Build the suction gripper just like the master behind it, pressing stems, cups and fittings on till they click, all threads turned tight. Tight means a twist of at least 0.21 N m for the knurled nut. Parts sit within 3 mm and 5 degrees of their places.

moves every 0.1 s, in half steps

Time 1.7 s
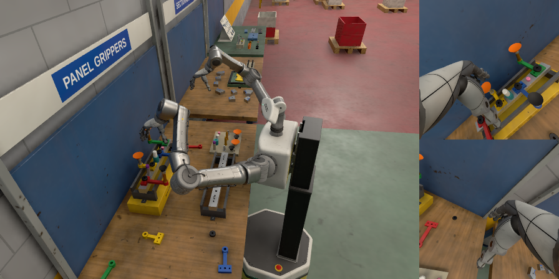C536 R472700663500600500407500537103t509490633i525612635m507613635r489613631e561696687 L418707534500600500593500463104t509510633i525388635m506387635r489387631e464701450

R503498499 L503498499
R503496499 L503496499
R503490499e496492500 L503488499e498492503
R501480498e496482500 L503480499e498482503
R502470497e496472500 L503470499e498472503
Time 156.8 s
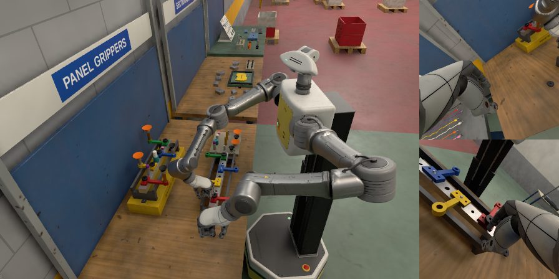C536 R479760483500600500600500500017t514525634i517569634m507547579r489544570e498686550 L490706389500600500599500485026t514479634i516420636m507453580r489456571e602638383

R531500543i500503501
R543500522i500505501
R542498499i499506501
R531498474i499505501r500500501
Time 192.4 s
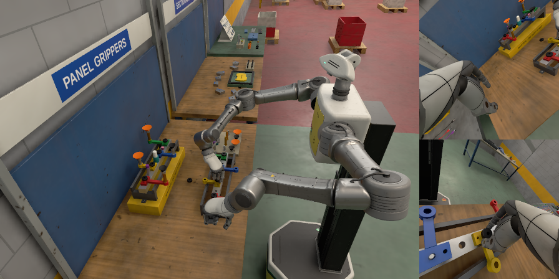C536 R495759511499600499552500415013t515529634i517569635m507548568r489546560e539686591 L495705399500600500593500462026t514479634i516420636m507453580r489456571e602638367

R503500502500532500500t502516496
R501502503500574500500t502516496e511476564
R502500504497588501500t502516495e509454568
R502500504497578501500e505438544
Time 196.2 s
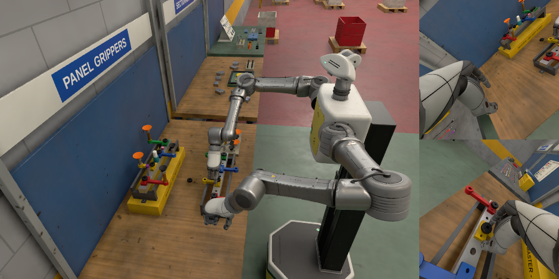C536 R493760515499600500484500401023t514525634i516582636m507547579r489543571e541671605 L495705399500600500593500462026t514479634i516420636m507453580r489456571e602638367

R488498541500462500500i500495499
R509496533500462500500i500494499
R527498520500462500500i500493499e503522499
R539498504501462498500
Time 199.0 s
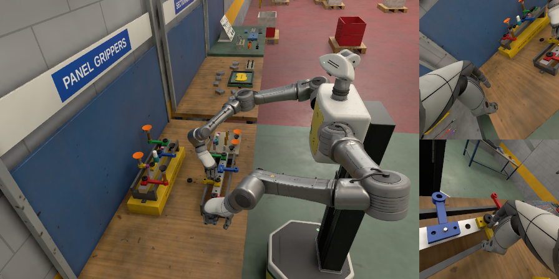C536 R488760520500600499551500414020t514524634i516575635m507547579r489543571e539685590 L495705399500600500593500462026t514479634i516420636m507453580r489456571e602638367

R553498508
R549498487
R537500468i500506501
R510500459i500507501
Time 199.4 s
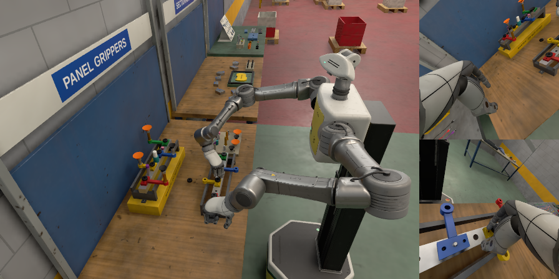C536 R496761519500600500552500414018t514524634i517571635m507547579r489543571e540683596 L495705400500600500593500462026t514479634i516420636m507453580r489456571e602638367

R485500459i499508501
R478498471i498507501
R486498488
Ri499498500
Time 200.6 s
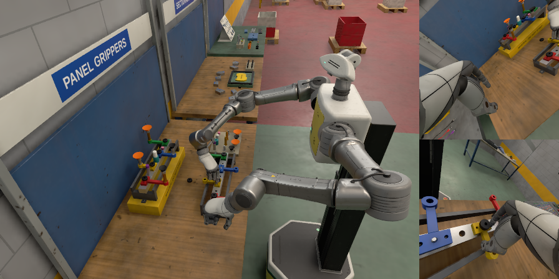C536 R489760514500600500552500415024t514524634i515582636m507547579r489543571e538685585 L495705399500600500593500462026t514479634i516420636m507453580r489456571e602638367

R497498542i501489499e501494514
R521498544i502489499e505494540
R543498529499500502500
R552500509
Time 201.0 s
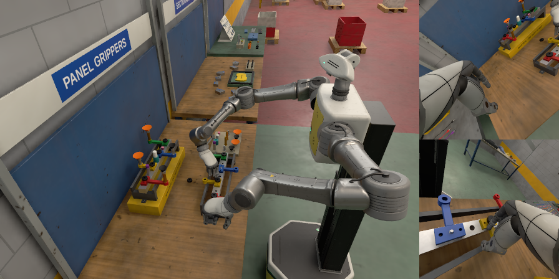C536 R490760521499600500551500414017t514524634i517570634m507547579r489543571e539683594 L495705400500600500593500462026t514479634i516420636m507453580r489456571e602638367

R545498487i500503500
R529498470i499505501
R505498464i499506501m500500501
R484498463i499507501
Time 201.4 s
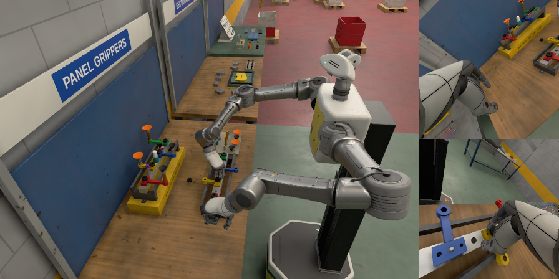C536 R497761517499600500552501414017t514525634i518570635m507547580r489543571e540683595 L495705399500600500593500462026t514479634i516420636m507453580r489456571e602638367

R464498475i498509501
R448498493e492504442
R456500516i498497499e494500462
R471498534i499493499
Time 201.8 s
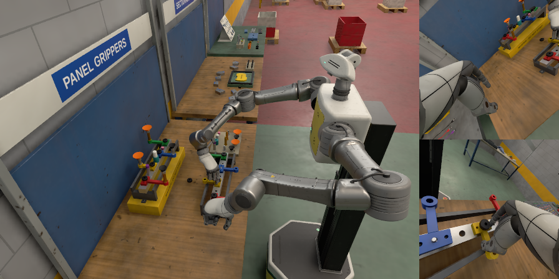C536 R488761514499600500552500414024t514525634i515583636m507547580r489543571e538684585 L495706399500600500593500462026t514479634i516420636m507453580r489456571e602638367

R498496543i500493499
R523496544i501493500
R546498531i501493500
R559500513
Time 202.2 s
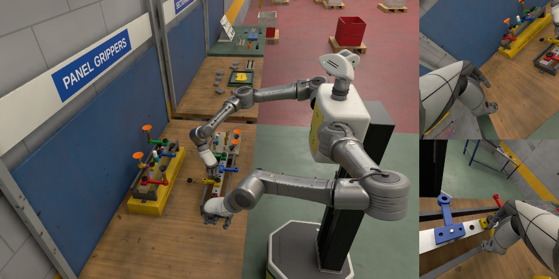C536 R490760522499600500551500414019t514524634i516572635m507547580r489543571e540683594 L495705400500600500593500462026t514479634i516420636m507453580r489456571e602638367

R555500488i500502501e504494521
R544498468i500503500r500500501
R514498452
R479500449i500502500
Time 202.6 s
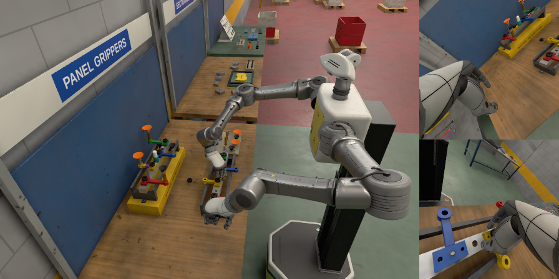C536 R498760516499600500551501414020t514525634i516575635m507547580r489543571e540683596 L495705399500600500593500462026t514479634i516420636m507453580r489456571e602638367

R473498463
R488498484
hold
hold
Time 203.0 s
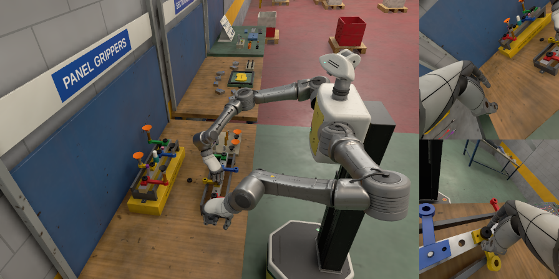C536 R494761511499600500552500414021t514525634i516576635m507547580r489543572e539684589 L495705399500600500593500462026t514479634i516420636m507453580r489456571e602638367

R506496506500500500500
R507498504t500501500i500498500
Rt501504500i500495500
R505498503i500495500
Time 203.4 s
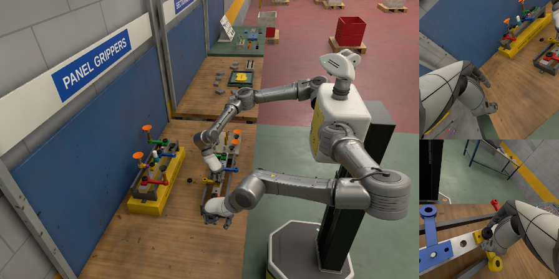C536 R495761511499600500552500414019t515526634i516575636m507547580r489543572e539684589 L495705399500600500593500462026t514479634i516420636m507453580r489456571e602638367

Rt501504501i500495500
Ri500499500
R503498502t501503500
Rt501505500
Rt501505500
Rt501515496i502483495m500500499r500500498
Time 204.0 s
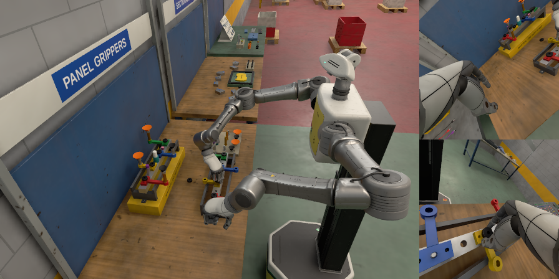C536 R495760512499600500551500414013t515531635i516574636m507547580r489543572e539684590 L495705399500600500593500462026t514479634i516420636m507453580r489456571e602638367

Rt503530488i505467487m500500496r500500497
R504498500500504500500t505541480i508457479r500500497
R503498502500528500500t505540480m500500497r500500497e503492523
R507498504500556500500t505540480m500500497r500500497
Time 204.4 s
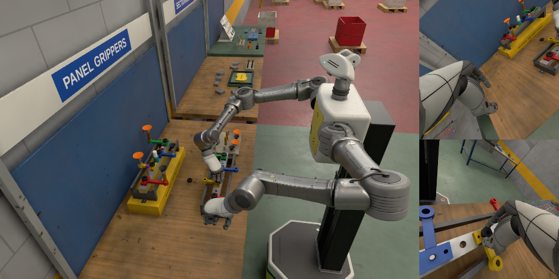C536 R495761511500600500545501411010t516532634i519570635m507547576r489543568e539683592 L495705399500600500593500462026t514479634i516420636m507453580r489456571e602638367

R504496505499570502500t506541480i505460480m500500497r500500497e505464551
R501498503497572501500t506540480i507460480m500500497r500500497
R501498503497566501500t505540481m500500497r500501497
R501496503499562502500t505540481m500500497r500501497e495422501
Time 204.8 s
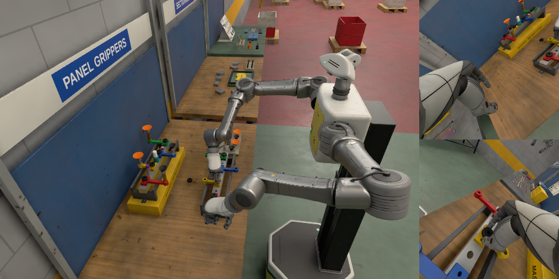C536 R495761512500600500497500400010t516533634i517571635m507547573r489544564e540673601 L495705400500600500593500462026t514479634i516420636m507453580r489456571e602638367

R501498503500556500500t505539481m500500497r500501497e495440497
R502498501498552499500t505540481m500500497r500501498e504498516 Le496506500
R503496502497550501500t505540481m500501497
R503498502499556502500t506540481r500502499
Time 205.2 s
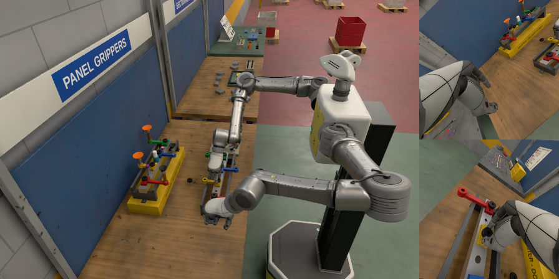C536 R495761511500600500460500408010t516533634i516571635m507548569r489545561e541671605 L495705399500600500593500462026t514479634i516420636m507453580r489456571e602639367

R502498501499564502500t505540481m500501499
R502496501499572502500t505540481
R502496501499574502500t505540481
R501496503499574502500t505540481
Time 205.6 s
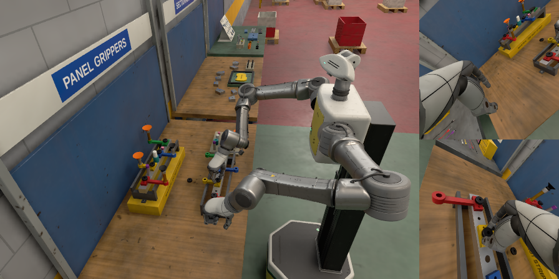C536 R495761511500600500421500438010t516533634i516571635m507548568r489547560e545690609 L495705399500600500593500462026t514479634i516420636m507453580r489456571e602639367

R501496503499572502500t505540481e502548464
R501496503500572500500t505540481
R501496503502572501500t505540481
R501496503502564501500t505540481e493528445
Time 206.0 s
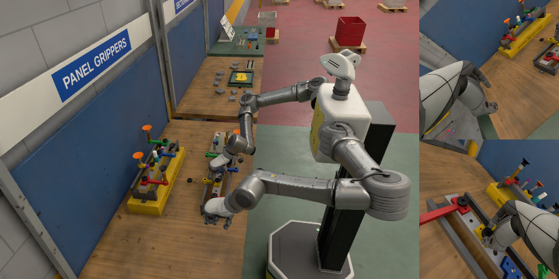C536 R495761511500600499401500486011t516532634i516571635m507548568r489547560e546700602 L495705399500600500593500462026t514479634i516420636m507453580r489456571e602638367

R501496503502552501500t505540480
R501496503502544501500t505540480
R501496503502542501500t505540480e491506456
R501496503500542500500t505541480e488496456
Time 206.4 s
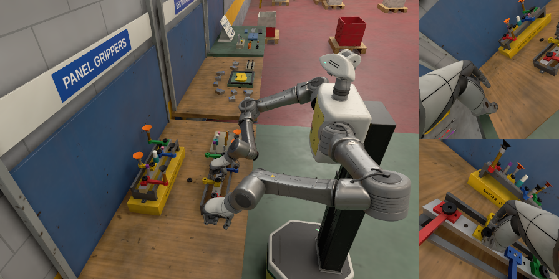C536 R495761511499600499402499520011t516532634i517570635m507548568r489547560e545703593 L495705399500600500593500462026t514479634i516420636m507453580r489456571e602638367

R501496503501542498500t505541481i507461481
R502496501501542498500t506542480
R502498501500542500500t505540482i506464482e496506454
R502496501502532501500t502521494i502482494
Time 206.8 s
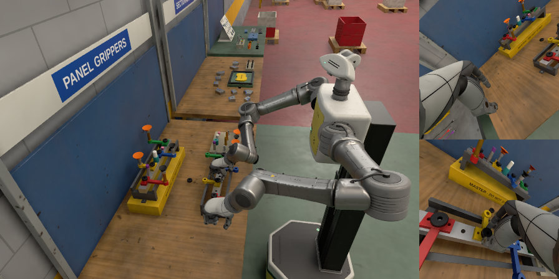C536 R495761512500600499412500548011t515531634i518569635m507548568r489547560e544705585 L495705399500600500593500462026t514479634i516420636m507453580r489456571e602638367

R502496501t500501500i499500500e494492478
Rt500500499i499501500e494492490
Rt500500499i499501500
Ri500501500
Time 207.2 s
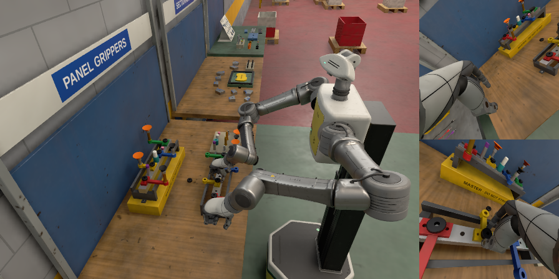C536 R495760512499600500416499554015t515528634i517571635m507548568r489547560e544704583 L495705399500600500593500462026t514479634i516420636m507453580r489456571e602639367

Rt500501500i500501500
Rt499496500i500505500m500500501r500499501
Rt499492500i500509500m500499506r500498505
Rt499493500r500497507
Rt499497500i499503500m500500506r500498507
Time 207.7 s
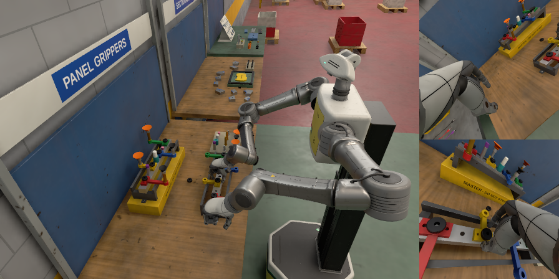C536 R495760511499600500416499554025t514522634i517580635m507547572r489544565e544704583 L495705399500600500593500462026t514479634i516420636m507453580r489456571e602639367

Rt500501500i499499500m500500506r500499506
Rm500500506
R503498502500480500500
R503498502500448500500
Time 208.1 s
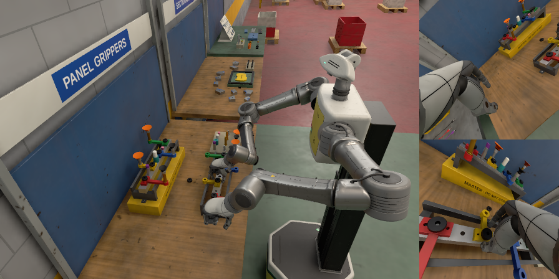C536 R495760511500600500413499550024t514522634i516579635m507547579r489543571e544703584 L495705399500600500593500462026t514479634i516420636m507453580r489456571e602639367

R502498504500426500500e499468566
R502498504498420499500
R503498502498418499500e504460569
R504498500497418501500
